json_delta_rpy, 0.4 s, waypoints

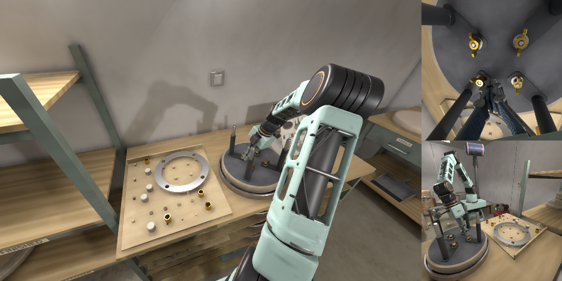R 522 -258 104, 22 22 -95, -94 -19 -27, 0. Base. Camera 2 108 679, 75 -25 -61, -31 -95 0

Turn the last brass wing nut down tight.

{"arm": {"position": {"x": 44.2, "y": 22.3, "z": 0.0}, "rotation": {"roll": 0.0, "pitch": 0.4, "yaw": 0.2}}, "base": {"forward": 0.1, "left": 0.0, "turn_left": 0.0}}
